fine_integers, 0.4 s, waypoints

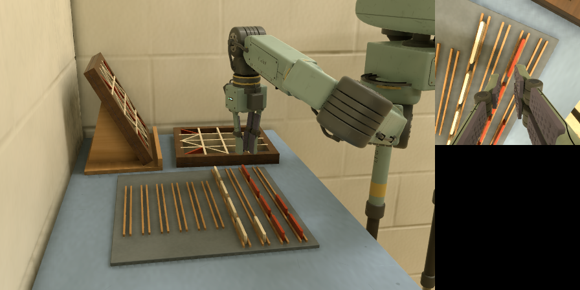R 526 -127 917, 0 -1 -100, -98 -18 0, 18. Base. Camera 956 851 1281, -33 -89 -32, -94 34 0
52604,-12728,91670,24095,-20031,84,1798,0,0,0

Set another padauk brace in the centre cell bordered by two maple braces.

51386,3494,88888,20337,-23973,-45,1798,5,-1,0
